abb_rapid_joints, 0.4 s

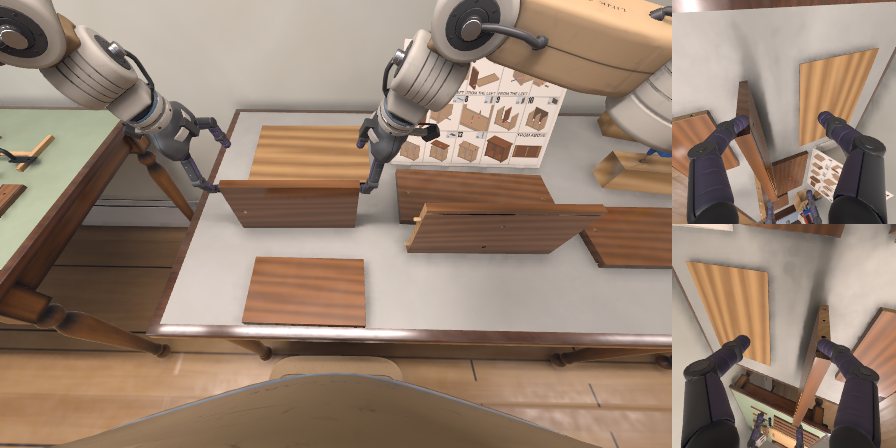R joints 98 10 -84 84 -78 -10 -21, 494 -47 169, 33 23 -91, -94 -2 -35, 80, tips 0 -48 146, 0 48 146. L joints 106 42 -99 99 -67 2 -36, 494 236 168, 32 -24 -92, 94 -3 34, 81, tips 0 48 146, 0 -49 146. Torso joints 460. Base. Head 1 55. Camera 98 2 537, 56 0 -83, 1 -100 0
T_ROB_R: MoveAbsJ [97.7,10.2,-84.4,83.7,-78.2,-10.2,-21.2], vmax, fine, tool0;
T_ROB_R: g_MoveTo 79.8;
T_ROB_R: Set_thumb [0.0,-48.4,146.4];
T_ROB_R: Set_index [0.0,47.9,146.1];
T_ROB_L: MoveAbsJ [106.2,42.2,-98.5,99.4,-67.3,1.6,-35.5], vmax, fine, tool0;
T_ROB_L: g_MoveTo 81.2;
T_ROB_L: Set_thumb [0.0,48.3,145.9];
T_ROB_L: Set_index [0.0,-49.5,146.0];
Set_torso [459.7];
Set_base [0.0,0.0,0.0];
Set_head [0.6,55.4];

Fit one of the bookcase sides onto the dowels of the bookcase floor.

T_ROB_R: MoveAbsJ [99.2,9.5,-82.9,82.7,-78.8,-8.8,-19.5], vmax, fine, tool0;
T_ROB_R: g_MoveTo 77.5;
T_ROB_R: Set_thumb [0.0,-49.0,146.2];
T_ROB_R: Set_index [0.0,45.5,146.1];
T_ROB_L: MoveAbsJ [107.9,41.6,-97.0,98.8,-68.4,3.6,-33.4], vmax, fine, tool0;
T_ROB_L: g_MoveTo 63.7;
T_ROB_L: Set_index [0.0,-42.5,147.4];
